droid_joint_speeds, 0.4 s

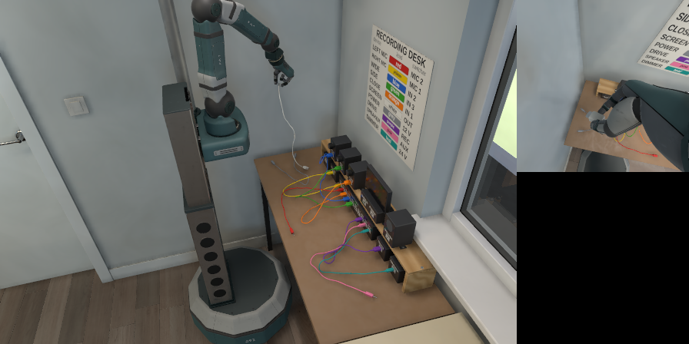R joints -36 -5 135 27 61, 353 258 481, -28 44 -85, 89 -22 -41, 7, tips 16 33 125, 15 63 125, 7 45 63. Torso joints 802. Base. Camera -11 -1329 1219, 11 79 -60, 97 -21 -9

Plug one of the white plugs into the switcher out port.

[0.02, -0.10, -0.35, 0.65, -0.17, 1.00, -0.001, 0.006, -0.004, 0.002, -0.008, -0.003, 0.000, 0.000, 0.000, 0.000, 0.000, 0.000, 0.000]
